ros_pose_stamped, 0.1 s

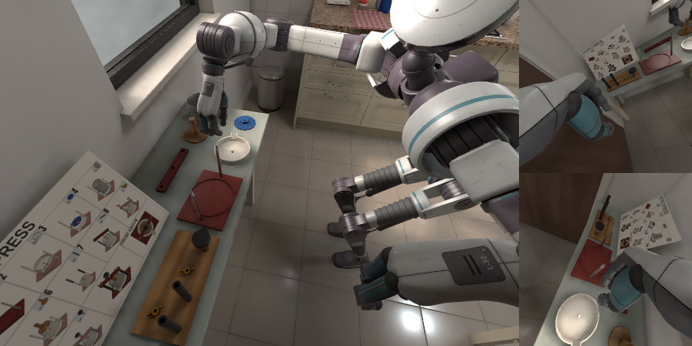R 719 11 193, -9 -19 -98, 40 89 -21, 19, tips 21 38 153, 30 78 155, 6 78 154. L 385 543 331, 0 0 -100, -100 0 0, 28, tips 21 -34 153, 30 -82 155, 6 -82 154. Base. Camera 587 640 715, -1 -64 -77, -100 -2 2
right_pose: {position: {x: 0.7190, y: 0.0111, z: 0.1933}, orientation: {x: -0.207, y: -0.972, z: 0.104, w: 0.024}}
right_gripper: {position: 0.0193}
right_thumb: {thumb_x: 0.0211, thumb_y: 0.0382, thumb_z: 0.1527}
right_index: {index_x: 0.0297, index_y: 0.0777, index_z: 0.1546}
right_middle: {middle_x: 0.0059, middle_y: 0.0781, middle_z: 0.1543}
left_pose: {position: {x: 0.3852, y: 0.5428, z: 0.3315}, orientation: {x: -0.707, y: 0.707, z: 0.000, w: 0.000}}
left_gripper: {position: 0.0282}
left_thumb: {thumb_x: 0.0215, thumb_y: -0.0336, thumb_z: 0.1529}
left_index: {index_x: 0.0296, index_y: -0.0819, index_z: 0.1546}
left_middle: {middle_x: 0.0058, middle_y: -0.0825, middle_z: 0.1543}
base: {forward: 0.0000, left: 0.0000, turn_left: 0.000}

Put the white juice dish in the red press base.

right_pose: {position: {x: 0.7193, y: 0.0108, z: 0.1608}, orientation: {x: -0.200, y: -0.974, z: 0.106, w: 0.021}}
right_gripper: {position: 0.0200}
right_thumb: {thumb_x: 0.0211, thumb_y: 0.0377, thumb_z: 0.1528}
right_index: {index_x: 0.0297, index_y: 0.0780, index_z: 0.1547}
right_middle: {middle_x: 0.0060, middle_y: 0.0775, middle_z: 0.1548}
left_pose: {position: {x: 0.3855, y: 0.5429, z: 0.3313}, orientation: {x: -0.707, y: 0.707, z: 0.000, w: 0.000}}
left_thumb: {thumb_x: 0.0217, thumb_y: -0.0342, thumb_z: 0.1531}
left_index: {index_x: 0.0296, index_y: -0.0821, index_z: 0.1546}
left_middle: {middle_x: 0.0060, middle_y: -0.0819, middle_z: 0.1541}
base: {forward: 0.0002, left: 0.0002, turn_left: 0.000}
